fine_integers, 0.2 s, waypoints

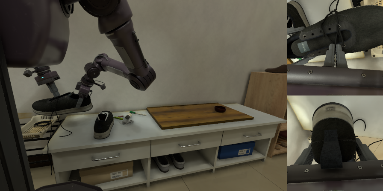R 489 -73 568, 23 42 -88, -97 0 -26, 81. L 503 42 614, 2 -33 -94, 46 84 -29, 3. Base. Camera -331 -235 808, 93 -25 -25, -25 -97 2
48910,-7348,56804,-19326,18146,1627,8122,50296,4156,61402,7066,29243,-4891,256,0,0,0

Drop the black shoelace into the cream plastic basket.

48893,-7433,56922,-19201,18114,1726,7144,49663,4912,63025,6673,29218,-4893,476,-10,-22,1
